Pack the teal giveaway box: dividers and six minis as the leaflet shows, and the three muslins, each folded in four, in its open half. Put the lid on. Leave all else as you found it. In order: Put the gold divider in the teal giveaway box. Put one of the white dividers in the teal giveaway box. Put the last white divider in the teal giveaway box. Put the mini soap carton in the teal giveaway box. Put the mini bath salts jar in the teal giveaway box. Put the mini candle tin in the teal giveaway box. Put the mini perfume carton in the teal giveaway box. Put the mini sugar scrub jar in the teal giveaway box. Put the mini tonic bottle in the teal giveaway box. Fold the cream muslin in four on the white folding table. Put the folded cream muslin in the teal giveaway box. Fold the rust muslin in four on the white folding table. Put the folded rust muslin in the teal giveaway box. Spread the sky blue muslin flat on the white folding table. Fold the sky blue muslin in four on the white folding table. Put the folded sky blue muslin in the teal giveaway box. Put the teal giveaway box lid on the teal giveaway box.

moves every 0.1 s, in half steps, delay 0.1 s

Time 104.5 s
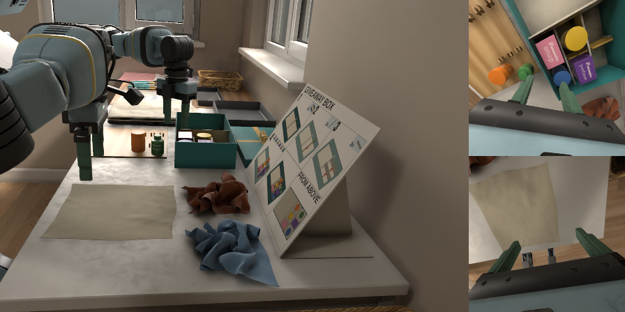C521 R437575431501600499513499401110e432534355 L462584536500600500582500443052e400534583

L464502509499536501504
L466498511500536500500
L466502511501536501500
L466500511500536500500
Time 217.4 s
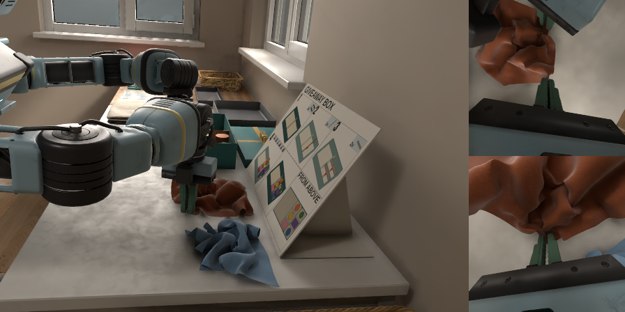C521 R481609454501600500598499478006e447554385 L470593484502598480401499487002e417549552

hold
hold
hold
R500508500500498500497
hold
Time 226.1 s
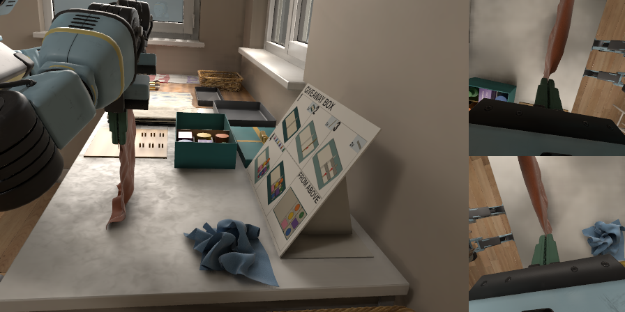C521 R449564436496597524599501513002e441537351 L441562491503597476401500487002e402536566

R539534512e505516509 L541534514
R538534513e505512511 L541534514
R537534512 L541534511
R538536511 L541534511
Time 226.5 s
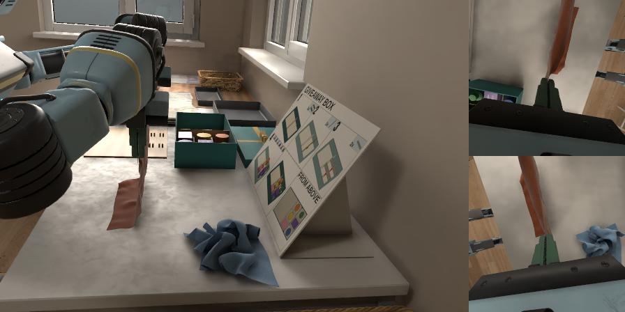C521 R458572439496597524599501513002e443541354 L451570494503597476401500487002e404540566

R541534511 L542534512
R541532511 L542532512
R542532509 L544532511
R544532508 L544530508e513508488
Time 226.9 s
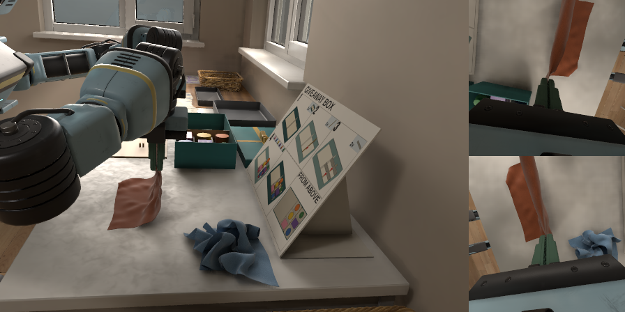C521 R467579441496597524599501513002e444545357 L460577496503597476401500487002e406544564

R545530509501500499500 L544530508e513508488
R545528509e504508518 L545528509e514508486
R547526508 L547526508
R548524507 L548522507
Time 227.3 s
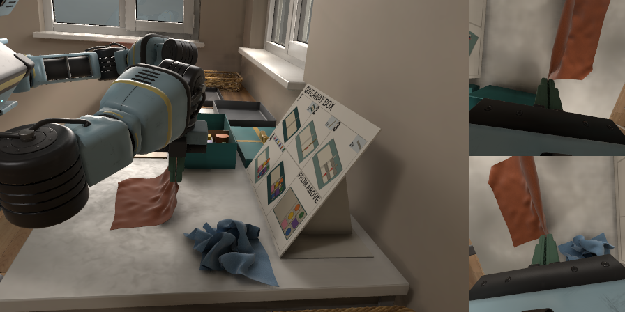C521 R477585443496597524599500514002e446548361 L470583498503597476401500487002e409546561

R548524507 L549522508
R551518507 L552518508
R549514508 L549516508
R545514507 L545514507
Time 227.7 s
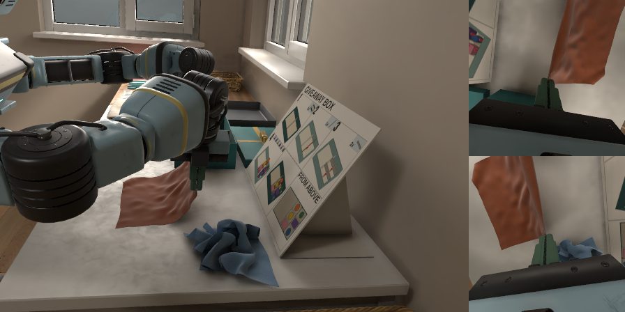C521 R486590444496597524599500514002e447550367 L479587500503597476401500487002e414548555

R534510504 L534510504
R521506502 L521504502
R510502502 L510502502
hold
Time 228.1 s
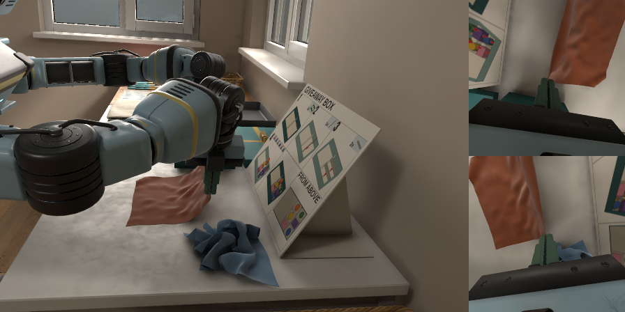C521 R493592445497597524599500514002e447551373 L487589501503597476401500487002e417549550

hold
hold
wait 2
R496496499499500501500 L494498500
R490494498 L487496498501500501500
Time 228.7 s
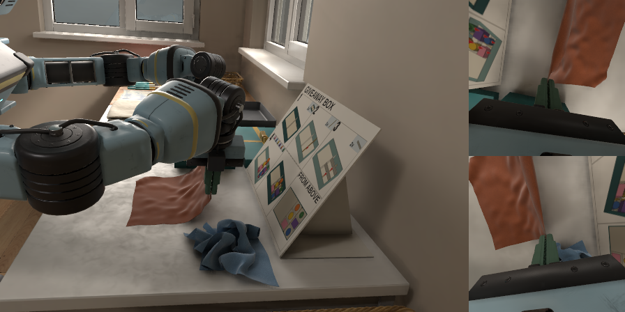C521 R493592445497597524599500514002e447551373 L487590501503597476401500487002e417549550

R480490497499500504500 L476494495501500504500
R470488492497500506500 L466492491501502507500e490492513
R465486492496500507500 L459492492503502509500e493488513
R462486492496498507500e500484489 L458492494503500509500
